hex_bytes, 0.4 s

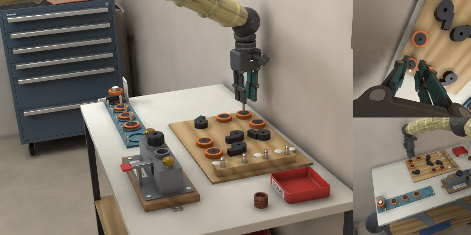R 182 599 1630, 0 100 0, -90 0 -45, 25. Camera 686, -2 38 93, 100 6 0

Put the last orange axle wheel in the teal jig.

7FF7ED8CF800800800C77
